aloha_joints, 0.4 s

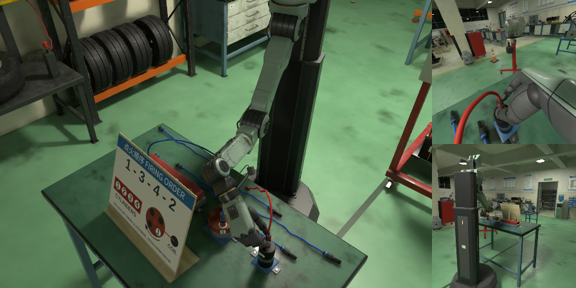R joints 0 42 62 46 -78 -6, 771 204 942, -25 61 -75, 93 37 -1, 10, tips 20 35 149, 21 77 150, 8 52 86, -14 49 79. Torso joints 623. Base. Camera 1470 389 1920, -68 -35 -64, -45 90 -1
[-0.008, 0.729, 1.079, 0.809, -1.358, -0.107, 0.09, 0.020, 0.035, 0.149, 0.021, 0.077, 0.150, 0.008, 0.052, 0.086, -0.014, 0.049, 0.079, 0.623, 0.000, 0.000, 0.000]

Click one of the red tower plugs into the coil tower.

[-0.087, 0.704, 1.251, 0.539, -1.405, -0.080, 0.09, 0.020, 0.035, 0.149, 0.020, 0.077, 0.150, 0.008, 0.052, 0.090, -0.013, 0.048, 0.079, 0.623, 0.000, 0.000, 0.000]
